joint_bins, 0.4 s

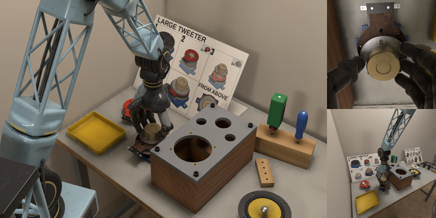R joints 23 25 9 125 -7 33 -70, 552 -132 96, -4 1 -100, 48 88 -1, 55, tips 0 -40 176, 30 36 178, 0 39 179, -30 36 178. Torso joints 476. Camera -487 -548 1125, 72 26 -65, 33 -94 -2

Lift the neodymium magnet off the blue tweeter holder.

128 128 128 128 128 128 128 56 128 142 123 128 123 126 128 122 125 128 123 126 128
